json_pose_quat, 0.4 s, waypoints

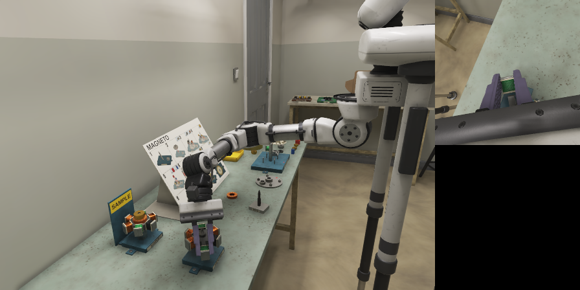R 568 460 79, -32 55 -77, 87 49 0, 21. Base. Camera 295 989 551, 37 -87 -31, -92 -38 -4
{"arm": {"position": [0.568, 0.460, 0.079], "rotation": [0.295, -0.474, -0.812, -0.169], "gripper": 0.021}, "base": [0.000, 0.000, 0.000]}

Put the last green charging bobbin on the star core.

{"arm": {"position": [0.571, 0.452, 0.080], "rotation": [0.296, -0.474, -0.812, -0.169], "gripper": 0.000}}
